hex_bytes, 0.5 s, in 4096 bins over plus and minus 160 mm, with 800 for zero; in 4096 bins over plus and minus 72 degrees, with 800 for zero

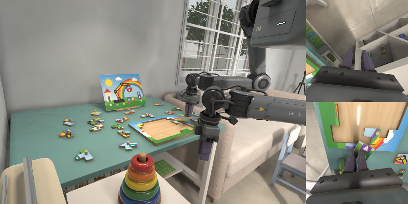R 240 338 982, 0 100 0, -79 0 62, 11. L 208 335 549, 0 100 0, -3 0 -100, 28. Base. Camera 408, 2 27 96, 100 -8 0

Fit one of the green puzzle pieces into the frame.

A296537F37FC800C44FFF800800800800800800B38800800800
